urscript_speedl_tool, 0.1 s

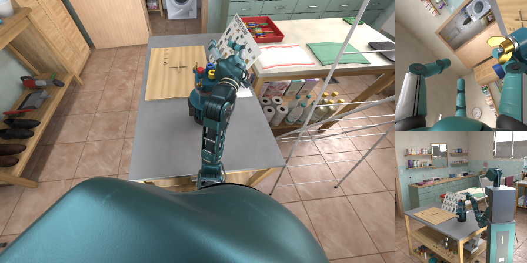R 83 285 525, -16 -8 98, -92 38 -12, 78, tips 0 -33 153, 65 37 154, -29 17 153. Base. Head 34 57. Camera 628, 0 84 54, 100 0 0

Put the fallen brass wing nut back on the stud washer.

speedl(in_tool([-0.005, 0.006, 0.002, 0.03, -0.04, 0.09]), a=5)
rq_move(118)
set_thumb([0.000, 0.000, 0.000])
set_index([0.009, 0.004, -0.016])
set_middle([0.000, 0.000, 0.000])
set_base([0.000, 0.000, 0.00])
set_head([0.00, 0.00])
